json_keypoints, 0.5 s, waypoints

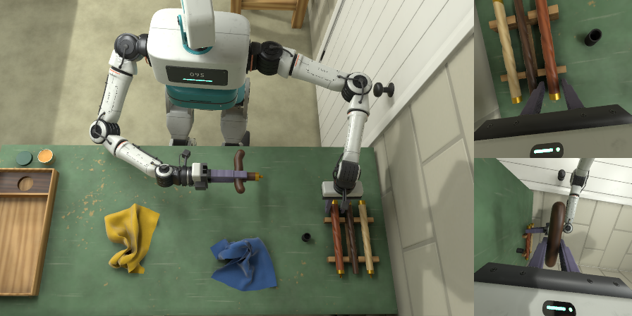R 453 178 188, -6 100 0, 0 0 100, 29. L 498 524 33, 20 9 -97, 7 -99 -8, 44. Base. Camera 878 144 1413, -37 1 -93, -7 100 3
{"right": {"points": [460.4, 58.1, 188.6, 452.7, 177.8, 163.7, 452.7, 178.0, 212.7]}, "left": {"points": [474.0, 513.5, 149.6, 500.5, 492.7, 30.0, 496.2, 556.2, 35.1]}, "base": [0.0, 0.0, 0.000]}

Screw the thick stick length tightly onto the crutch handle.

{"right": {"points": [460.3, 58.0, 189.0, 452.6, 177.7, 178.5, 452.6, 177.8, 198.5]}, "left": {"points": [475.1, 513.6, 144.1, 500.3, 512.8, 26.2, 498.5, 536.6, 28.1]}}
